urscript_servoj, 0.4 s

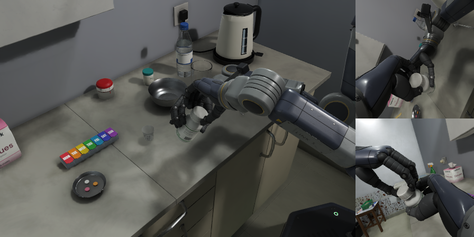R joints -30 29 76 80 63 -77 -38, 582 -171 926, 38 86 -35, 86 -20 46, 41, tips 16 19 124, 22 74 125, 4 76 125, -13 76 121, -28 88 110. L joints -13 51 -24 69 49 -67 -58, 561 -162 966, 37 -24 -90, 3 97 -25, 35, tips 15 -23 124, 21 -73 125, 3 -72 125, -12 -67 122, -28 -68 109. Torso joints 571. Camera 765 431 1475, -18 -74 -64, -97 25 -2
servoj([-0.5265, 0.5050, 1.3199, 1.3981, 1.0924, -1.3446, -0.6547]) # right
rq_move(145) # right
set_thumb([0.016, 0.019, 0.124]) # right
set_index([0.022, 0.074, 0.125]) # right
set_middle([0.004, 0.076, 0.125]) # right
set_ring([-0.013, 0.076, 0.121]) # right
set_little([-0.028, 0.088, 0.110]) # right
servoj([-0.2278, 0.8820, -0.4267, 1.1958, 0.8590, -1.1648, -1.0115]) # left
rq_move(163) # left
set_thumb([0.015, -0.023, 0.124]) # left
set_index([0.021, -0.073, 0.125]) # left
set_middle([0.003, -0.072, 0.125]) # left
set_ring([-0.012, -0.067, 0.122]) # left
set_little([-0.028, -0.068, 0.109]) # left
set_torso([0.571])

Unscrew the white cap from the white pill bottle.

servoj([-0.7114, 0.4539, 1.4551, 1.4472, 1.2086, -1.1865, -0.6918]) # right
rq_move(184) # right
set_thumb([0.019, 0.059, 0.109]) # right
set_index([0.021, 0.054, 0.120]) # right
set_middle([0.004, 0.063, 0.121]) # right
set_ring([-0.012, 0.070, 0.120]) # right
servoj([-0.3783, 0.6730, -0.3364, 1.4369, 0.2079, -0.9721, -0.0897]) # left
rq_move(203) # left
set_thumb([0.020, -0.061, 0.108]) # left
set_index([0.020, -0.049, 0.118]) # left
set_middle([0.004, -0.059, 0.120]) # left
